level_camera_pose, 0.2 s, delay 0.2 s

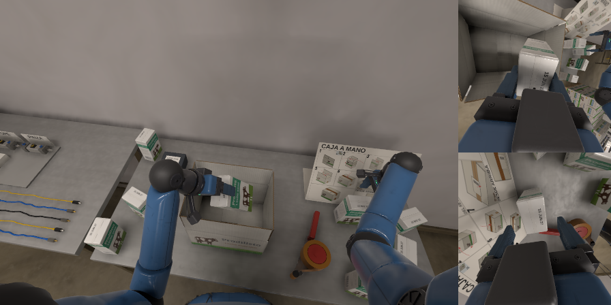R 541 759 380, 0 100 0, -9 0 -100, 90. L -23 591 315, 53 81 26, 85 -47 -25, 63. Base. Head 0 52. Camera 975, 0 78 62, 100 0 0
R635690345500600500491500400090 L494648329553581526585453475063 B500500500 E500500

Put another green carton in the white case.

R635702345 L502660337546588511588457481053
